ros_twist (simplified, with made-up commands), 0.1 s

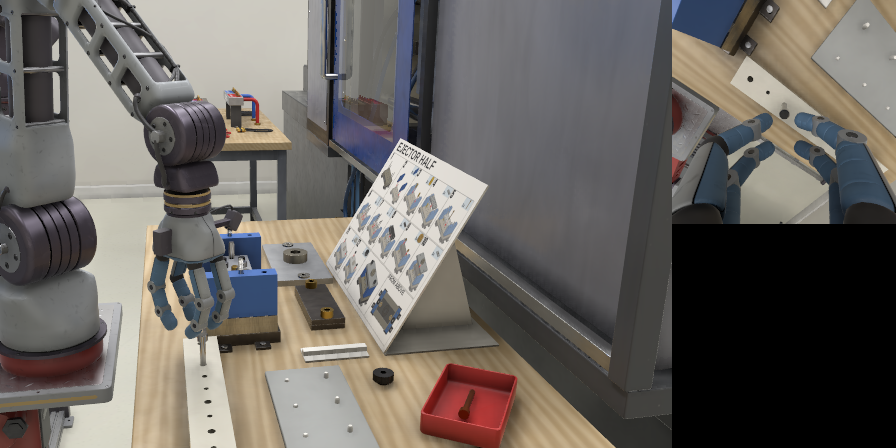R 529 -251 956, 0 0 -100, 64 -77 0, 24, tips 19 -20 146, 18 20 146, -18 19 147, -18 -19 147. Base. Camera 504 -1166 1353, 23 93 -28, 97 -23 2

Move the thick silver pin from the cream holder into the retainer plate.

twist: {linear: {x: -0.001, y: 0.001, z: -0.050}, angular: {x: 0.00, y: 0.00, z: 0.00}}
gripper: {position: 0.023}
thumb: {thumb_x: 0.000, thumb_y: 0.000, thumb_z: 0.000}
index: {index_x: 0.000, index_y: 0.000, index_z: 0.000}
middle: {middle_x: 0.000, middle_y: 0.000, middle_z: 0.000}
ring: {ring_x: 0.000, ring_y: 0.000, ring_z: 0.000}
cmd_vel: {linear: {x: 0.000, y: 0.000}, angular: {z: 0.00}}
